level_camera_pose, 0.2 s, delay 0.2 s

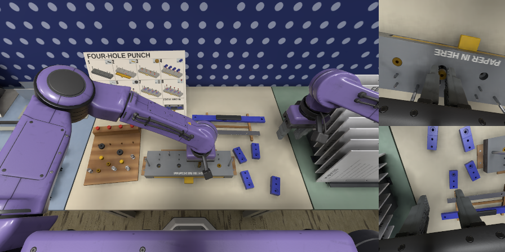R 323 501 291, 0 100 0, -100 0 -1, 46. L 38 656 251, 0 100 0, -100 0 0, 15. Base. Head 0 57. Camera 718, 0 84 54, 100 0 0
R581625323500600500400500499046 L510664313500600500400500500015 B500500500 E500500

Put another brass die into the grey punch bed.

L510667313500600500400500500000
